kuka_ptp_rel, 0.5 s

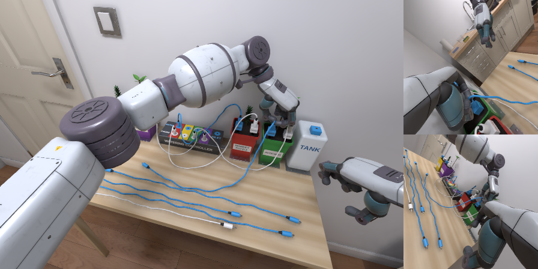R joints 96 77 -46 127 76 -60 12, 666 -293 173, 25 0 -97, 78 59 20, 35, tips 23 20 140, 23 96 141, 9 54 93. L joints 129 7 -80 48 118 -75 -68, 905 -151 188, 15 -9 -98, 26 97 -5, 0, tips 20 -50 128, 29 -64 131, 9 -56 79. Torso joints 285. Base. Camera 334 -27 578, 74 18 -65, 25 -97 2

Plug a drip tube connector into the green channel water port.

R: PTP_REL {A1 0.11, A2 0.32, A3 0.18, A4 0.51, A5 0.04, A6 -0.04, A7 0.30}
R: GRIP(35.3)
L: PTP_REL {A1 1.90, A2 0.40, A3 -0.83, A4 0.66, A5 1.50, A6 -0.36, A7 0.83}
